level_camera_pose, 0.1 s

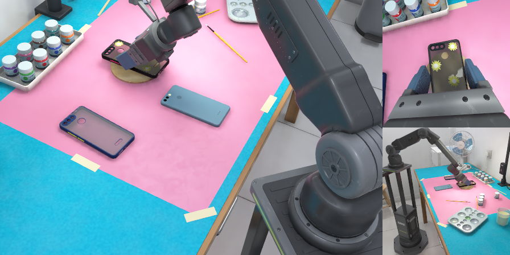R -87 722 893, -62 72 33, 46 -1 89, 74. Camera 768, 5 74 67, 100 -7 0
R478680473438572533546499589074

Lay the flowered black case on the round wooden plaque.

R478681473438572532546499589068
